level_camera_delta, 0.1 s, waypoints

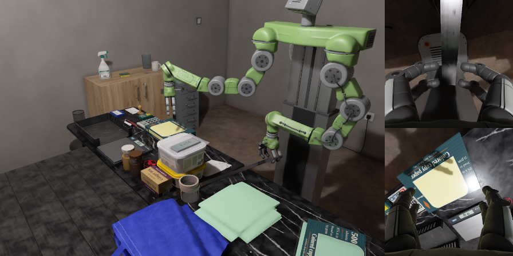R -145 668 1706, 0 100 0, 15 0 -99, 126, tips 18 -74 147, 18 74 147, -18 74 147, -18 -74 147. L 422 868 1413, 0 100 0, -51 0 86, 36, tips 18 27 130, 18 -25 131, -18 -25 131, -18 26 131. Camera 867, 0 43 91, 100 1 0

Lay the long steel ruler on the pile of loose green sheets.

R500501500500500500500r500500500 L500496500499499500510t500505500i500494500m500494500r500505500
